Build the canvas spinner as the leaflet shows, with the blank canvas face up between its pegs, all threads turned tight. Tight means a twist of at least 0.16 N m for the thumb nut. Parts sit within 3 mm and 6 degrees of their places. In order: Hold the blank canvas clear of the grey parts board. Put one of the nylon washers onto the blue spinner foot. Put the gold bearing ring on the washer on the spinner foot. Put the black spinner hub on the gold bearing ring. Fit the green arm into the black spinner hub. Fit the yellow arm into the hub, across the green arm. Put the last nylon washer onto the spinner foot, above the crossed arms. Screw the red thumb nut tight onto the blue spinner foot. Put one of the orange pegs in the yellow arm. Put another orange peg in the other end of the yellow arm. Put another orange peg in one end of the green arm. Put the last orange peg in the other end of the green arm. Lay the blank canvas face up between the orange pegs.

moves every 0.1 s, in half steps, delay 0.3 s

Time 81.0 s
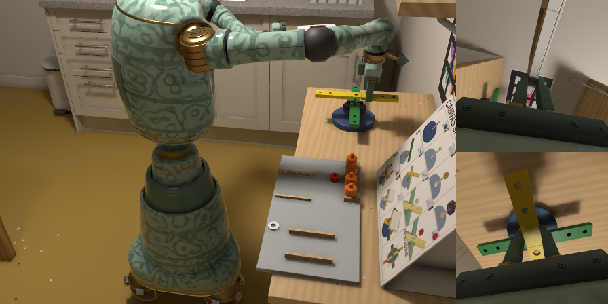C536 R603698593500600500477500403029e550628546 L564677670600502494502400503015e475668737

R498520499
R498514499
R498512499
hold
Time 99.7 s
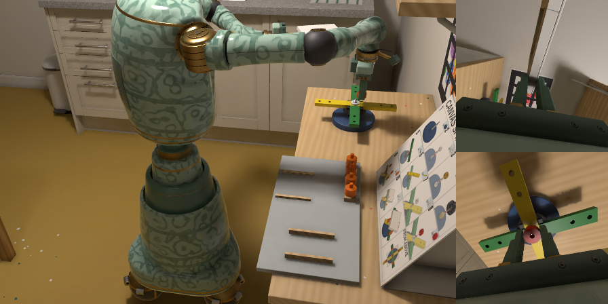C536 R598698596500600500468500405029e550630543 L564677670600502494502400503015e475668738

R489512503
R498512499
R500510500
R501510498
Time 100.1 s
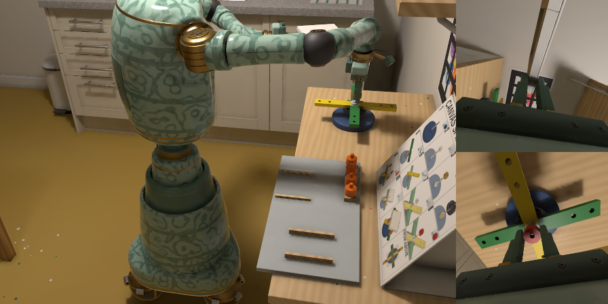C536 R594699597501600500468500405029e550630542 L564677670600502494502400503015e475668738

R500508500
hold
R500500500
hold
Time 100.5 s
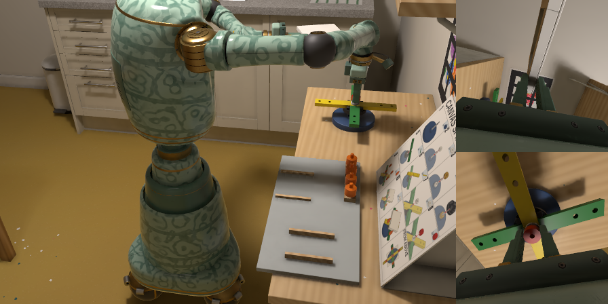C536 R594702597500600500468500405029e550631542 L564677670600502494502400503015e475668738

hold
R500500500500544500500
R500500500500590500500
R500500500500612500500
R500500500502614501500
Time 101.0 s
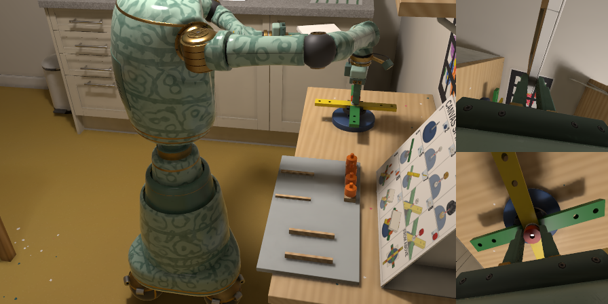C536 R594702597500600500465500406029e550631542 L564677670600502494502400503015e475668737

R502500501500614500500
R501500503500616500500
R501500503500614500500
R501500503500614500500
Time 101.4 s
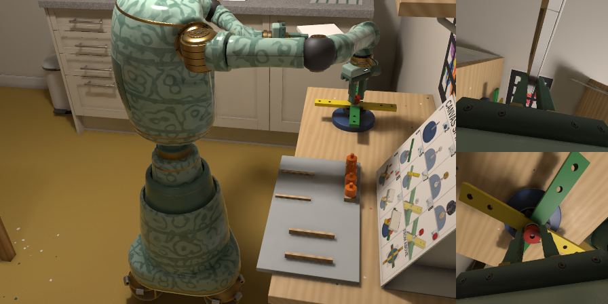C536 R594702597500600500409500458029e550633542 L564677670600502494502400503015e475668737

R504500501500614500500
R504500501500614500500
R504500501500614500500
R504500501500614500500
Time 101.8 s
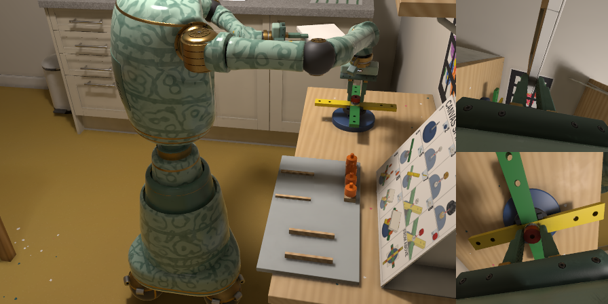C536 R593702597500600500407500537029e550636541 L564677670600502494502400503015e475668737

R506500502500614500500
R506500502500616500500
R506500500501614498500
R504500499501614498500
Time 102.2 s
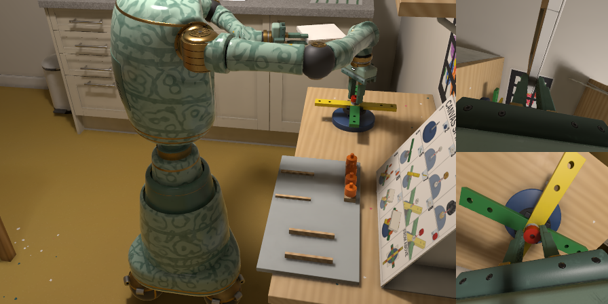C536 R593702597499600499463500593029e550638541 L564677670600502494502400503015e475668738

R504500499501614498500
R505500497498616499500
R505500497498614499500
R505500497500616500500
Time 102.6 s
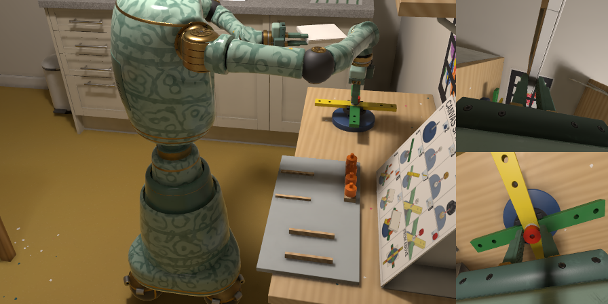C536 R593702597499600500542500591029e550641541 L564677670600502494502400503015e475668738

R503500497500616500500
R503500497498614499500
R501500496497614501500
R501500496499614502500
